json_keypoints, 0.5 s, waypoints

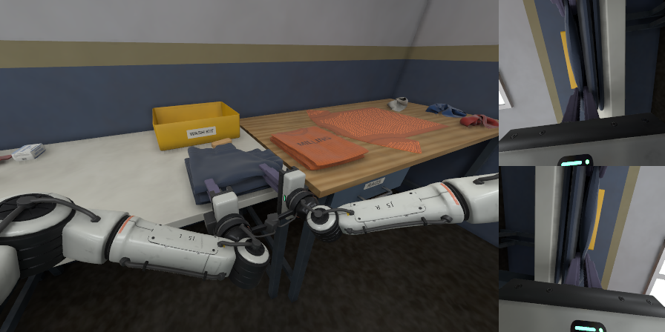R 646 -133 53, 96 29 -7, 6 2 100, 9. L 588 34 52, 96 28 -7, -7 -2 -100, 9. Base. Head -9 32. Camera 159 -13 374, 84 -13 -52, -15 -99 0
{"right": {"points": [531.1, -166.9, 60.8, 644.8, -132.9, 38.2, 646.7, -132.3, 67.1]}, "left": {"points": [472.8, 0.2, 60.0, 586.7, 33.6, 37.2, 588.6, 34.3, 66.3]}, "base": [0.0, 0.0, 0.000], "head": [-0.149, 0.551]}

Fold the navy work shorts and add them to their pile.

{"right": {"points": [530.7, -167.0, 59.2, 644.5, -133.3, 36.4, 646.4, -132.7, 65.4]}, "left": {"points": [471.3, -0.4, 59.3, 585.1, 33.4, 36.5, 587.0, 34.0, 65.5]}, "base": [-0.1, 0.0, 0.000], "head": [-0.150, 0.552]}
